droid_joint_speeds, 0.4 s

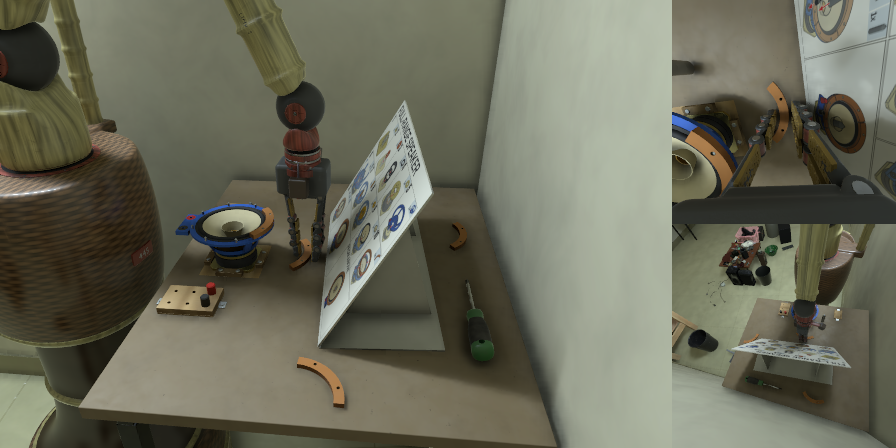R joints -9 18 42 95 1 24 91, 523 84 23, 0 1 -100, 99 13 0, 25. Torso joints 244. Camera 828 -681 539, -26 83 -49, 95 30 -1

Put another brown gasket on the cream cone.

[0.00, 0.00, 0.00, 0.00, 0.00, 0.00, 0.00, 0.92, 0.000]
